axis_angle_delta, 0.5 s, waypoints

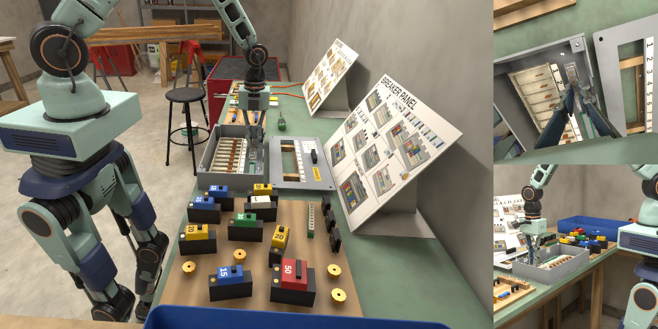R 424 279 37, 1 0 -100, 99 15 1, 11. Base. Camera 580 -583 486, -17 83 -53, 98 21 1

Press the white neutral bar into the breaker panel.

position: 0.0 0.0 0.2; gripper: 2.6
base: 0.0 0.0 0.0
